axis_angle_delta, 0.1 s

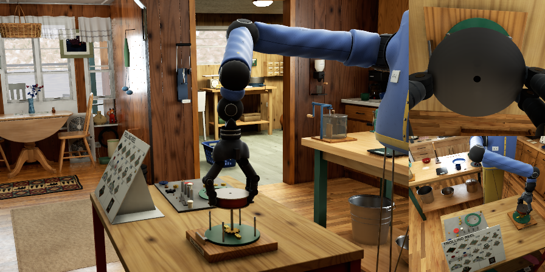R 760 108 991, 0 1 -100, -98 -22 -1, 90, tips 0 -60 176, 15 54 178, -15 51 178. Base. Camera 1014 1394 1396, -13 -98 -17, -99 14 -3

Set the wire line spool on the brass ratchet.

position: -0.3 0.7 0.0; rotation: 0.04 1.00 0.00 1.1; gripper: 7.5; thumb: 0.0 2.0 -0.1; index: 0.0 -2.0 -0.2; middle: 0.0 -1.5 -0.2
base: 0.0 0.0 0.0
